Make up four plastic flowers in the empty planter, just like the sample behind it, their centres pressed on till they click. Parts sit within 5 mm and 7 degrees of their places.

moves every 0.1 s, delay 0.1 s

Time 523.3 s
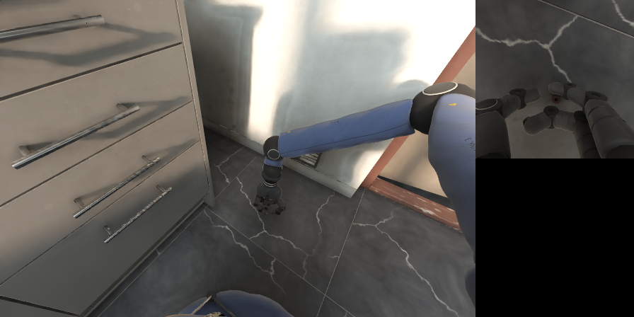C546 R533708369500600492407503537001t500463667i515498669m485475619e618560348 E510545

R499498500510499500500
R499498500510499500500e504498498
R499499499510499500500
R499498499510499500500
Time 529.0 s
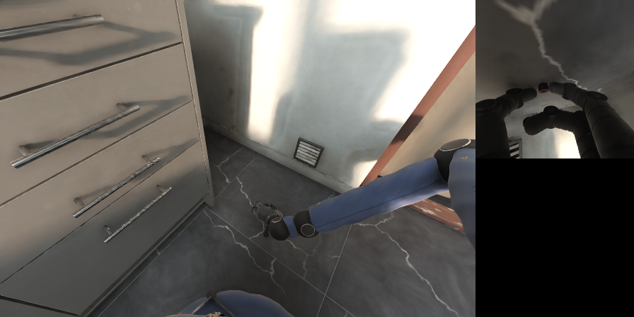C546 R529710374491567573405472514007t500457669i515498669m485475619e639588330 E510545

hold
hold
Rt500499500
R500499500t500500501
Rt500501502
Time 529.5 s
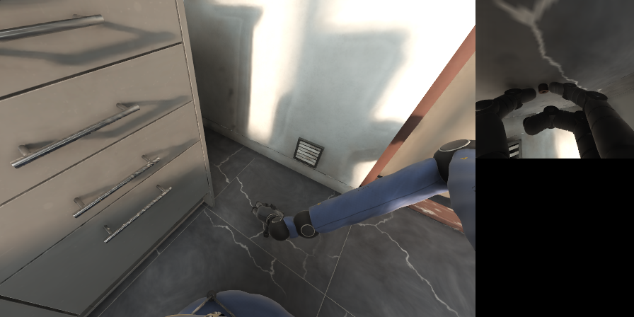C546 R529710374491567573405472514008t500456668i515498669m485475619e639587330 E510545

Rt500502503
hold
Rt500501502
Rt500508500
Rt500513498
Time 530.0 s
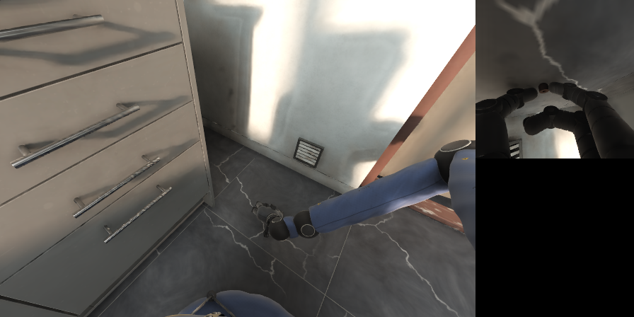C546 R529710374491567573405472514006t500458670i515498669m485475619e639587330 E510545

Rt500512498
hold
Rt500506499i500497499
Rt500507498i500494497
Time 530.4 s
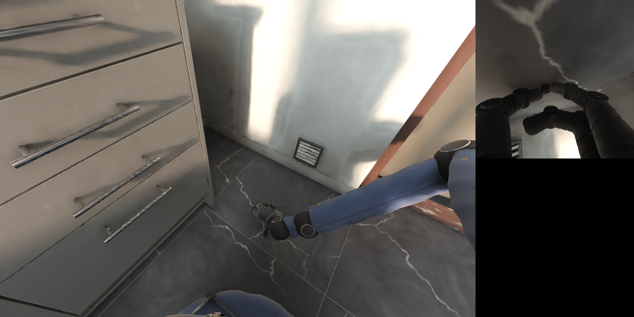C546 R529710374491567573405472514000t500468669i515501670m485475619e639587330 E510545

Rt500508498i500492496
Rt500509498i500491495
hold
hold
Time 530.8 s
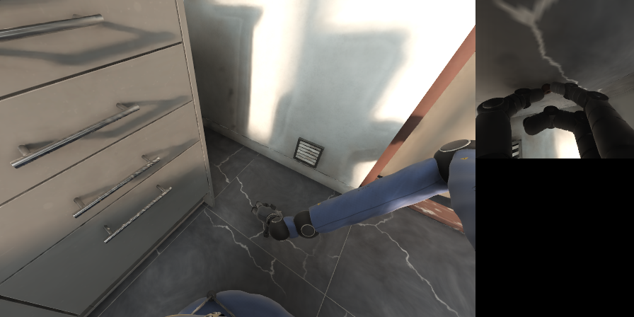C546 R529710374491567573405472514000t500470669i515501670m485475619e639587330 E510545

hold
Rt500503498
Rt500502498
hold
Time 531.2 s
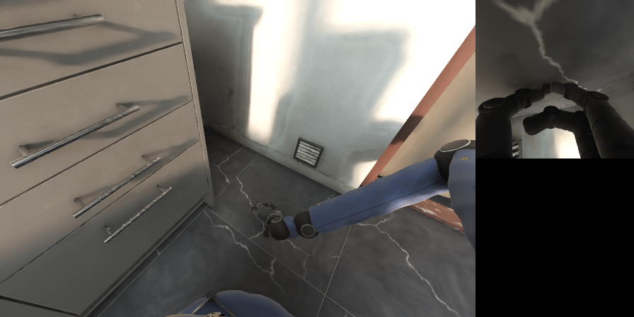C546 R529710374491567573405472514000t500469669i515500670m485475619e639587330 E510545

Rt500504498i500491495
Rt500507498
Rt500509498i500492495
hold
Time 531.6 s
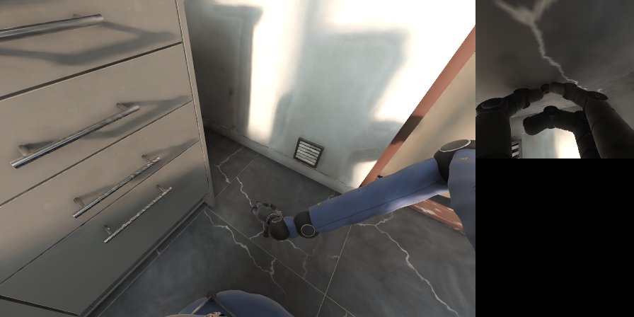C546 R529710374491567573405472514000t500469669i515499669m485475619e639587330 E510545

hold
hold
R499497500499500500500e509509490
R499494500497500499500e519517479
R501494499495501499500e524523472
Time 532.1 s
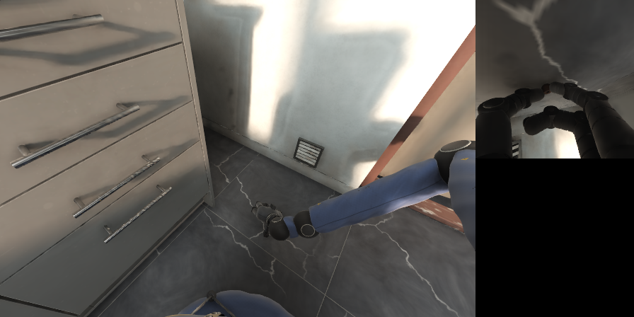C546 R529710374491568573405472514000t500470669i515500670m485475619e642590326 E510545

R501494499493501499500e521525472
R501496499491501499500
R502496500491501499500
R503498500490501499500e498514494
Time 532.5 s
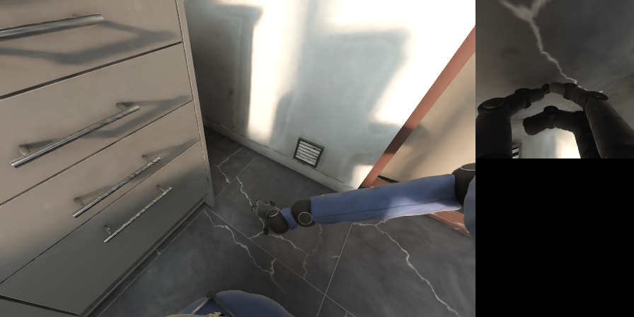C546 R529708374492575565405475518000t500470669i515500670m485475619e648600316 E510545

R502499500490501498500e490502509
R501499500488501498500e482493519
R502500499484502498500
R503499499481503497500
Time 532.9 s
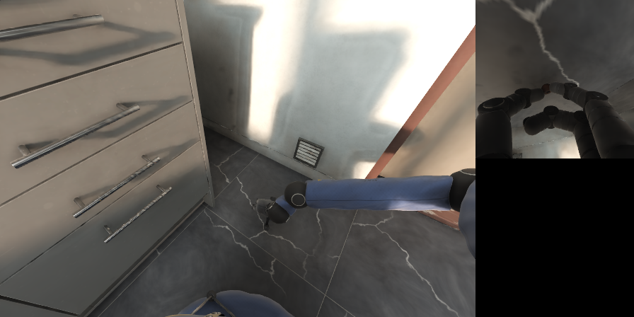C546 R530708373494584553405479523000t500470669i515500670m485475619e644599321 E510545

R503500498479503497500e476486526
R502500499478502497500e475477529
R503500499478502497500
R502500498478502498500
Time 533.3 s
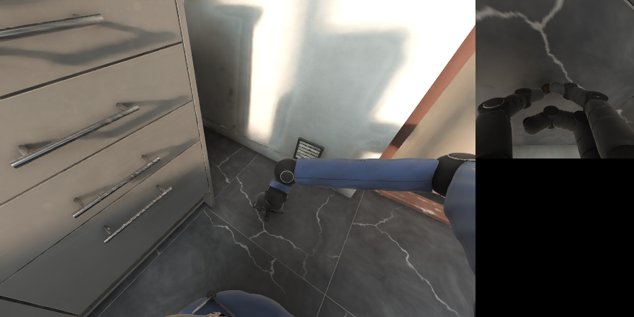C546 R532709372498596527406489531000t500470669i515500670m485475619e635592331 E510545

R502501498478503498500e479484520
R502501498479503498500e475472525
R502501499479502499500e472466527
R502501498479502500500e473474523
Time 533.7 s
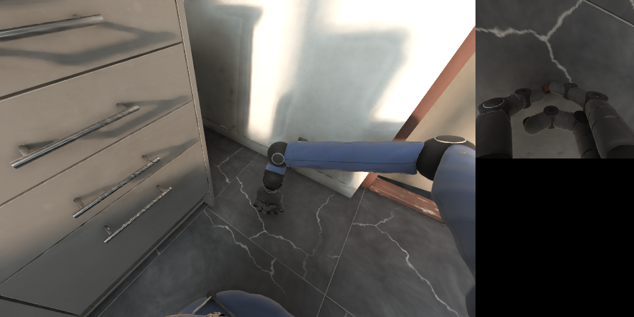C546 R533710370500600498407501537000t500470669i515500670m485475619e627583339 E510545

R503501498479502500500e470478522
R503502497479502500500e466479522
R503502498479502500500e463485521
R503503498479502500500e461491519
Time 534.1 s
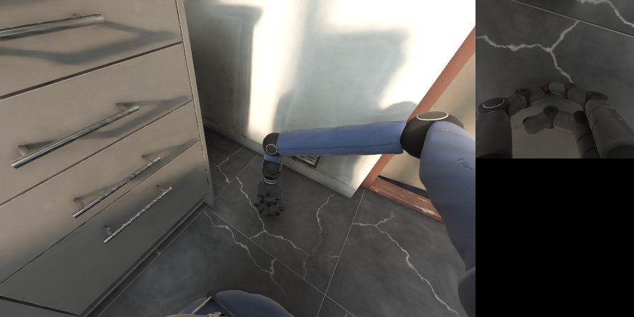C546 R534711368499595468408512538000t500470669i515500670m485475619e614575348 E510545

R503504498480502500500e460497517
R503504497481502500500e458500516
R503505497483502501500e459503514
R503504498486501501500
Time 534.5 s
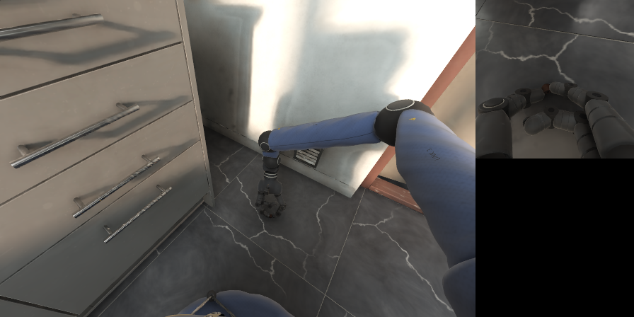C546 R536712366497582443409522536000t500470669i515500670m485475619e599573354 E510545

R502504499491501500500
R500504498494500500500
R500502499
Rt500504498
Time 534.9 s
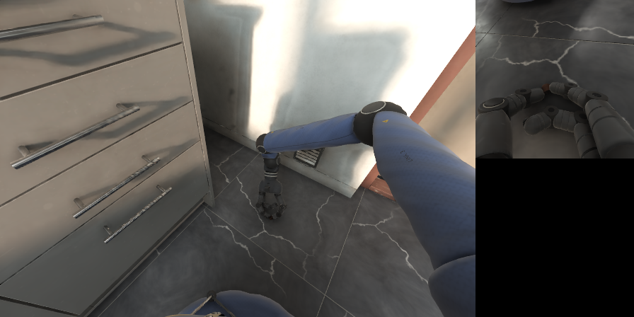C546 R536714365495574433409525534000t500470669i515500670m485475619e591576356 E510545

R500500499
hold
Rt500506498
Rt500508498
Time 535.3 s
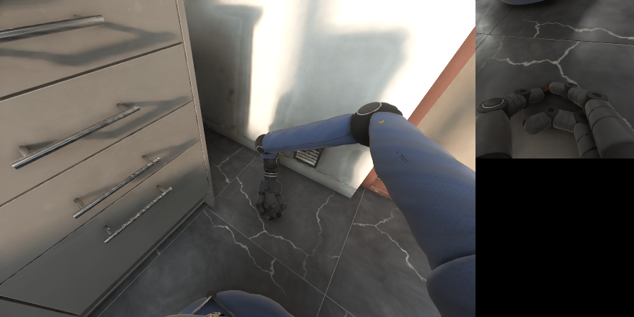C546 R536714365495574433409525534000t500470669i515500669m485475619e591577356 E510545

R500500500t500509498
R500501500
R500502500
R500503499t500504498
R500503499501500500500t500503499
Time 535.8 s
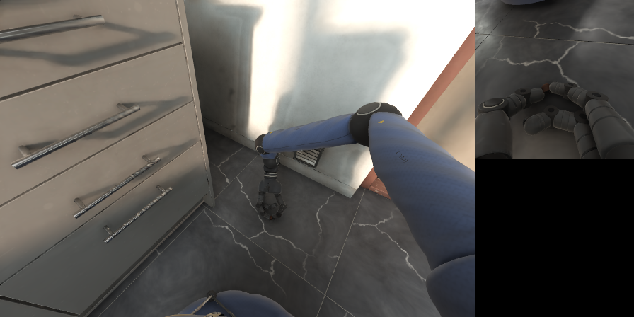C546 R536714365495574433410526534000t500470669i515500670m485475619e590577356 E510545

hold
hold
hold
R501501499
hold
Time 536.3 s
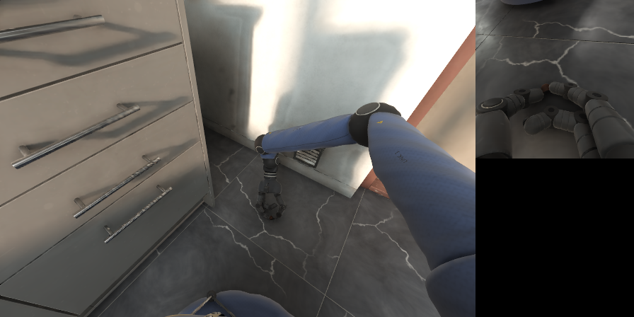C546 R536714365496574433410526534000t500469668i515499669m485475619e590577356 E510545

Rt500502500
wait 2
Rt500493502i500499500
Ri500499500
Rt500493502i500499500
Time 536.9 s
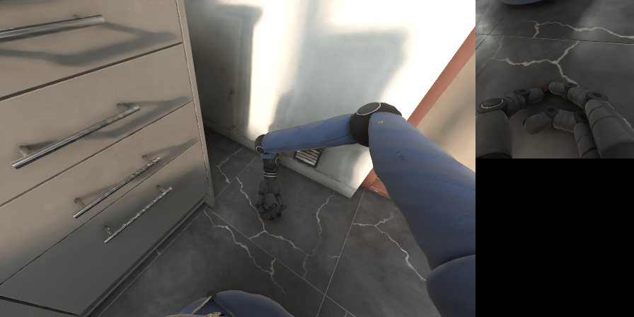C546 R536714365496574433410526534000t500467669i515500670m485475619e591577356 E510545

Rt500493502i500500499
hold
Rt500494501
hold
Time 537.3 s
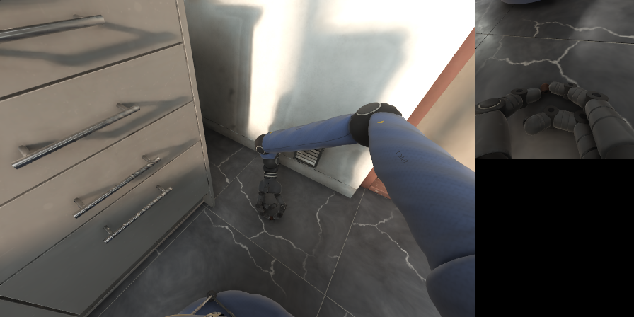C546 R536715365496574433410526534001t500463669i515500669m485475619e591577356 E510545

hold
Rt500496501
Rt500496501
Rt500496501
Rt500496501
Rt500496501
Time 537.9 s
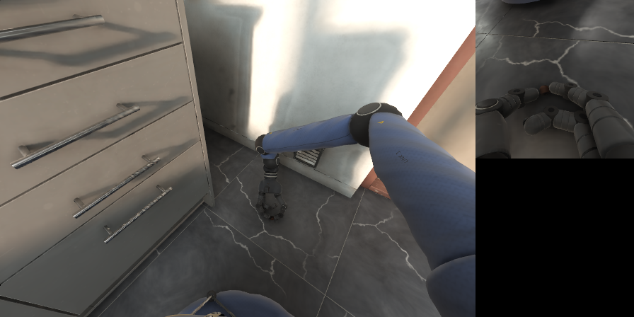C546 R536715365496574433410525534007t500458670i515500669m485475619e591577356 E510545

Rt500496501
Rt500496501
R500499500t500496501
Rt500496501
Rt500496500
Rt500496500
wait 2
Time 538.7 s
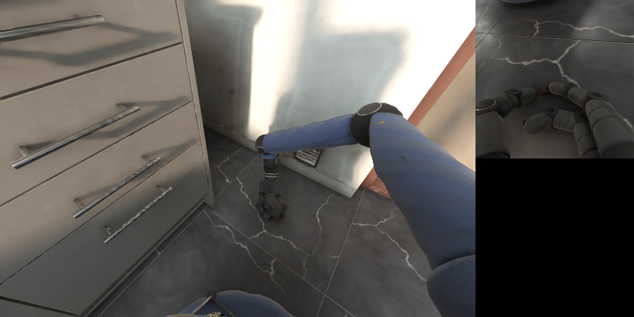C546 R536715365495574433410525534013t500452671i515500669m485475619e591577356 E510545

R498494500501500500500
R497490500503500500500
R498491500504500500500
R500496499505500499500
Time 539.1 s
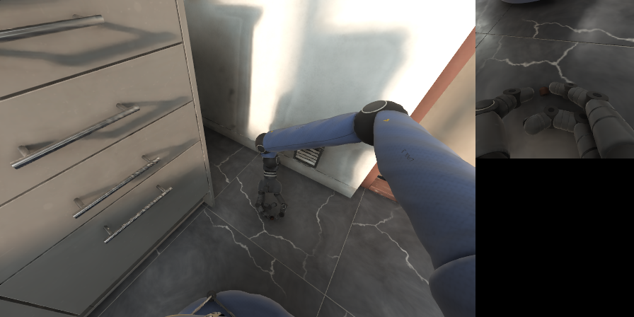C546 R535712365495577436409524535013t500451671i515500669m485475619e594574355 E510545

R500498499505500499500
R500497500505500500500
R501497500506500500500
R501498499508500500500
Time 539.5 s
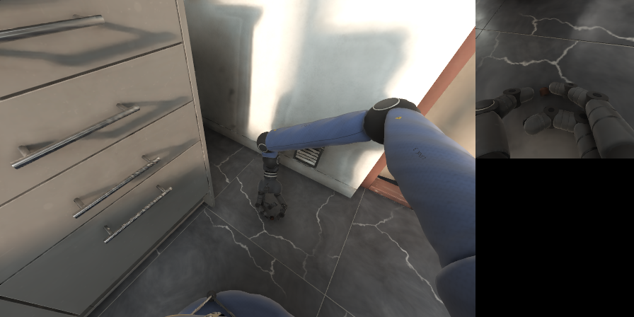C546 R536712365496581442410522537013t500451671i515500669m485475619e600572354 E510545

R500497499510500500500
R500496500511500499500
R499496500511500499500e518491494
R500497499511500499500e517490494
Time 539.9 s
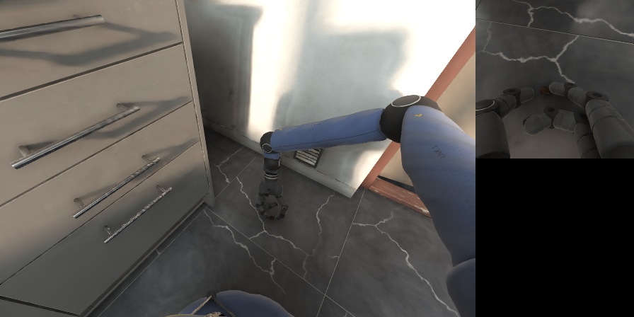C546 R536711365497589455410517539013t500451671i515500669m485475619e608569351 E510545

R500496498511500500500
R500496499511500500500
R500497499510500500500
R500498499509500499500
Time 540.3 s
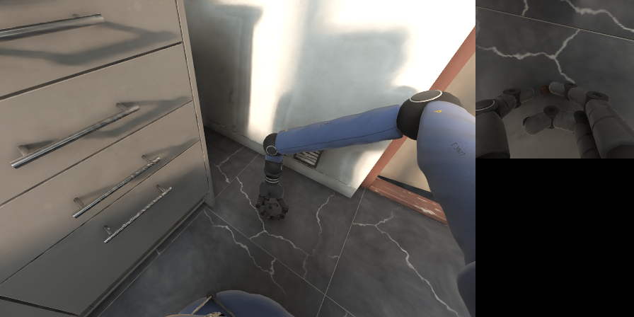C546 R536711365498595469410512541013t500451671i515500669m485475619e615565349 E510545

R500498499509500499500
R499498499508500500500
R500497499508501500500
R501497499508501500500
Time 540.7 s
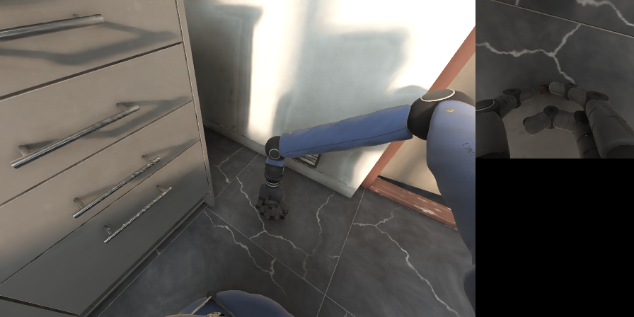C546 R536710365499598480410507543013t500451671i515500669m485475619e619564347 E510545

R500497499508500500500
R500498499508500499500
R500498499507500499500
R500498498507500500500e504497498
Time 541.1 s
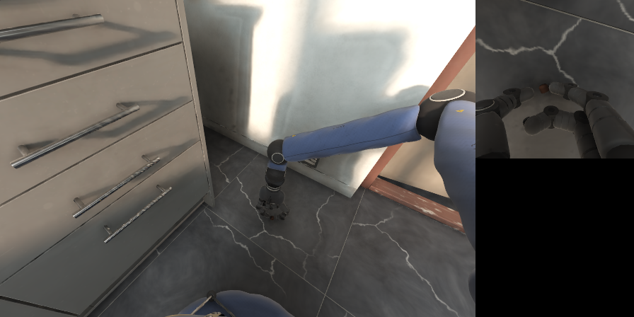C546 R536710365500600491410503543013t500451671i515500669m485475619e622563346 E510545

R500498499507500500500
R500498499506500500500
R500498498506500499500
R500498499506500499500
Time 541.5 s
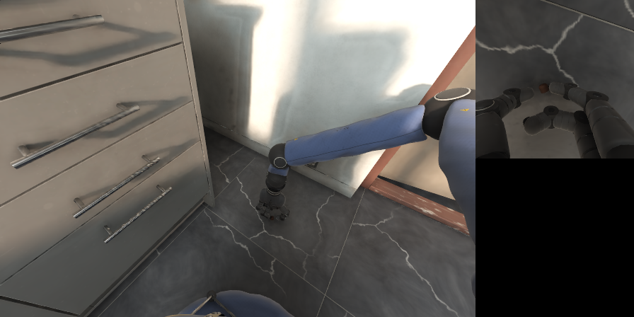C546 R536710365500600500410500544013t500451671i515500669m485475619e623562345 E510545

R500498499506500500500
R500499499506500500500
R500499499506500500500
R500498499505500499500
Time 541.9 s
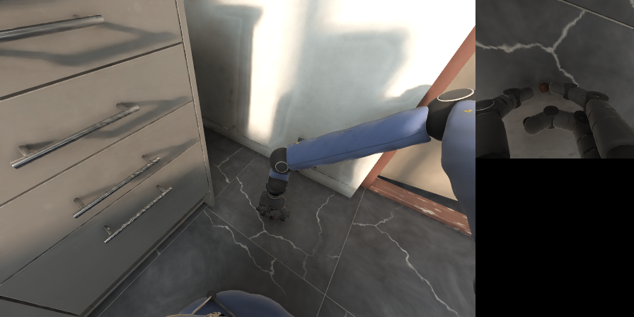C546 R535710365500600509410496543013t500451671i515500669m485475619e625563344 E510545

R501498499505500499500
R500498499505500500500
R500499499505500500500
R500499500505500500500
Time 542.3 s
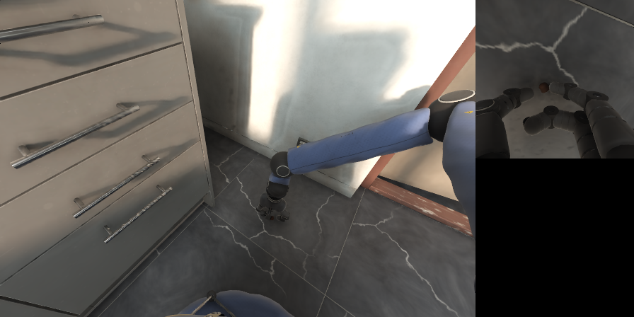C546 R536709365501599516410494543013t500451671i515500669m485475619e626563344 E510545

R500499500505500500500
R500498499505500500500
R500498498505500499500
R500499499505500499500
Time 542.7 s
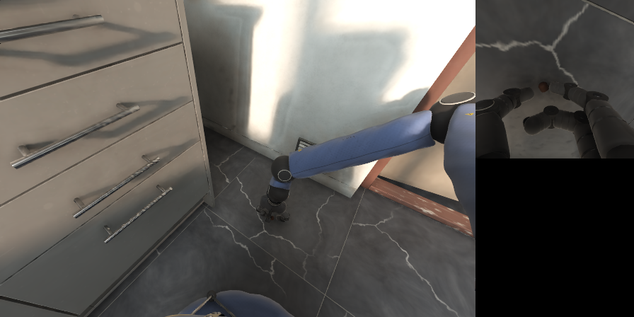C546 R536709365501597523410491542013t500451671i515500669m485475619e626564343 E510545

R500499499505500499500e499502501
R500499498506500500500
R500498498506500500500
R500499499506500500500
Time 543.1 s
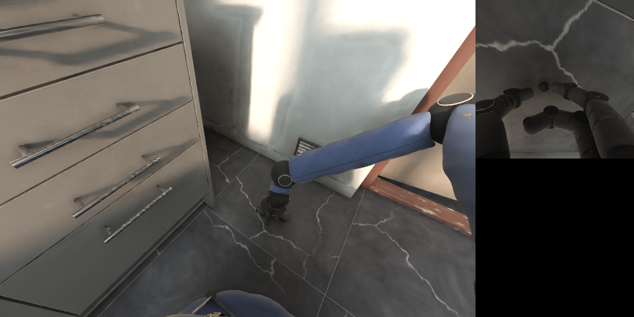C546 R536709364501595530410488541013t500451671i515500669m485475619e626565343 E510545

R499499499507500499500
R500500499508500499500
R500499498508500500500
R501499499507501500500e506515494
